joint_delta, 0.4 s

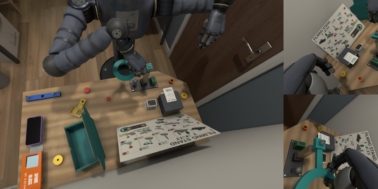R joints 83 27 -55 120 75 -97 23, 435 -28 229, 12 -17 -98, 52 85 -8, 10, tips 14 32 124, 23 55 125, 7 58 125, -10 43 56, -22 41 51. L joints 115 79 -67 123 105 -94 29, 380 299 332, 0 0 -100, -94 34 0, 37, tips 15 -21 124, 24 -72 126, 6 -73 126, -10 -40 66, -21 -39 59. Torso joints 576. Base. Camera 750 -140 784, -33 20 -92, 24 96 12

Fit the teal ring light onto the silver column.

R488505494507489506500490t504529488i497485493m499487494r500500500l500500500 L501499500499500499500501t500500500i500501500m500501500l499500500
